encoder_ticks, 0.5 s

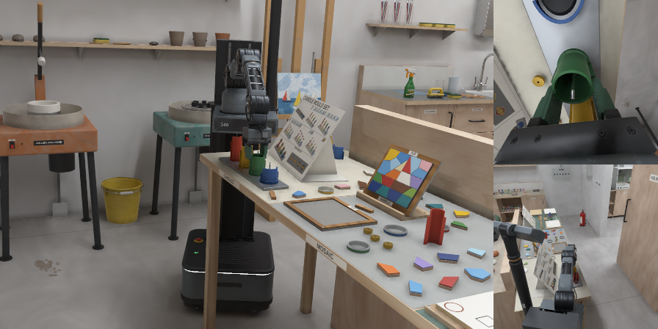R joints -8 65 54 0 61 -16, 666 81 930, 0 0 -100, 40 -91 0, 49. Torso joints 583. Base. Camera 2606 -2 1426, -96 3 -27, 1 100 5
1962,2785,2662,2049,2743,1863,49,583,0,0,2048

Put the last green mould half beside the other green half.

1962,2793,2657,2050,2741,1862,60,583,0,0,2048
